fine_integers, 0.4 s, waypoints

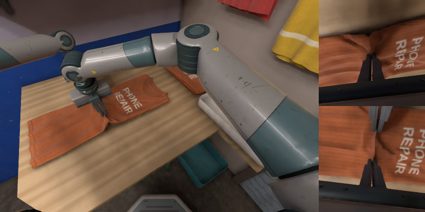R 507 251 850, 11 3 -99, 54 -84 3, 4. L 595 309 853, -26 -25 -93, 54 -84 7, 4. Base. Head 0 50. Camera 133 3 1348, 64 0 -77, 0 -100 0
50739,25076,85014,-30089,-8787,-1765,415,59536,30864,85289,28209,8045,-4813,447,0,0,0,0,8726

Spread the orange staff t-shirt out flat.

50471,24832,88699,-30243,-9110,-2467,0,59017,30865,89044,27270,7706,-3744,0,-11,-6,-2,-4,8726
